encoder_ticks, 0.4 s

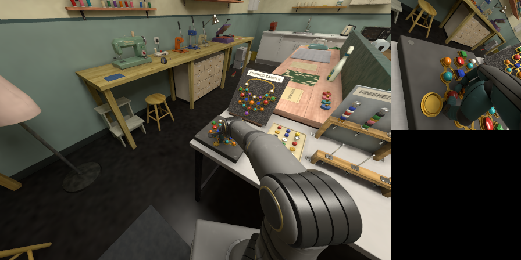R joints -56 7 -45 111 -1 27 10, 517 107 34, 1 1 -100, 100 7 1, 5, tips 16 26 89, 15 50 91, 5 38 52. Torso joints 407. Base. Head 8 42. Camera 35 170 528, 73 10 -67, 14 -99 0
1406,2125,1539,3308,2032,2353,2166,5,16,26,89,15,50,91,5,38,52,407,0,0,2048,2139,2525

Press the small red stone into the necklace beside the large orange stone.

1404,2120,1540,3305,2021,2366,2174,4,16,26,90,15,50,91,5,38,52,406,0,0,2048,2139,2525
